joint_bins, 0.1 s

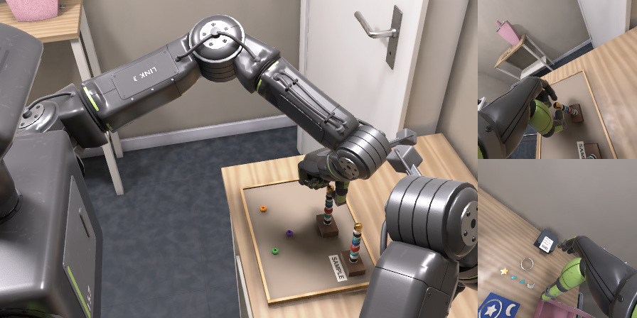R joints 93 36 -58 89 -117 98 -137, 573 -195 303, 0 0 -100, 100 0 0, 96, tips 15 -12 123, 21 106 124, 4 106 125, -13 107 122, -28 104 102. L joints 107 16 -119 76 98 -106 158, 516 185 113, 0 0 -100, 26 -97 0, 11, tips 18 -28 106, 18 -66 107, 7 -43 74, -10 -40 66, -21 -39 59. Torso joints 359. Base. Camera 271 -485 853, 9 73 -67, 98 -17 -5

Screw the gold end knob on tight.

130 127 128 127 129 129 127 255 128 128 128 128 128 128 128 128 128 128 128 128 128 128 128 131 127 126 128 130 128 127 31 128 128 128 128 128 128 128 128 128 128 128 128 128 128 128 125 128 128 128
